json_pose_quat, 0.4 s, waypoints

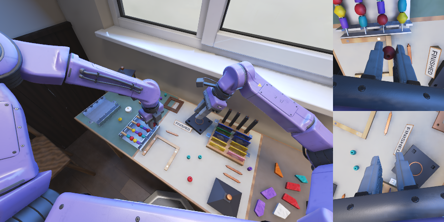R 473 -88 182, -7 41 -91, 99 15 -1, 25. L 440 110 107, 0 0 -100, 77 -64 0, 21. Base. Head 7 52. Camera 125 9 625, 61 8 -79, 12 -99 0
{"right": {"position": [0.473, -0.088, 0.182], "rotation": [0.162, -0.636, -0.742, -0.135], "gripper": 0.025}, "left": {"position": [0.440, 0.110, 0.107], "rotation": [0.001, 0.906, 0.423, -0.003], "gripper": 0.021}, "base": [0.000, 0.000, 0.000], "head": [0.123, 0.908]}

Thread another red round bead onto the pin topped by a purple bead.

{"right": {"position": [0.413, -0.184, 0.180], "rotation": [0.188, -0.577, -0.784, -0.127]}, "left": {"position": [0.481, 0.120, 0.131], "rotation": [0.000, 0.907, 0.422, -0.001], "gripper": 0.000}, "head": [0.125, 0.908]}
